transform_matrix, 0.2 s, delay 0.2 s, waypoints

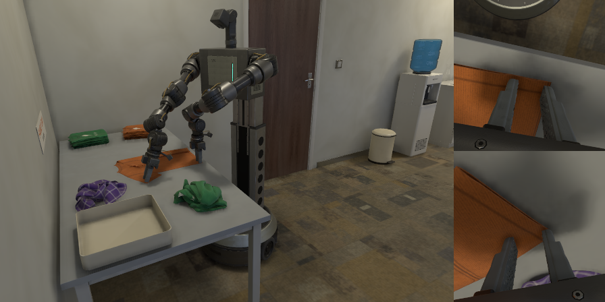R 683 -41 797, 35 -14 -93, 39 92 1, 30. L 352 -2 794, 0 0 -100, 39 92 0, 27. Base. Camera 1463 1148 1454, -71 -60 -36, -64 77 -2
right matrix: -0.850 0.394 0.350 0.683 0.369 0.919 -0.139 -0.041 -0.377 0.011 -0.926 0.797; gripper: 0.030
left matrix: -0.919 0.394 0.004 0.352 0.394 0.919 0.000 -0.002 -0.004 0.002 -1.000 0.794; gripper: 0.027
base: 0.000 0.000 0.000

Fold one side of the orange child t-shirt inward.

right matrix: -0.854 0.393 0.341 0.683 0.368 0.919 -0.139 -0.045 -0.368 0.007 -0.930 0.793; gripper: 0.020
left matrix: -0.920 0.392 -0.003 0.351 0.392 0.920 0.000 -0.004 0.003 -0.001 -1.000 0.791; gripper: 0.019
base: 0.000 0.000 0.001
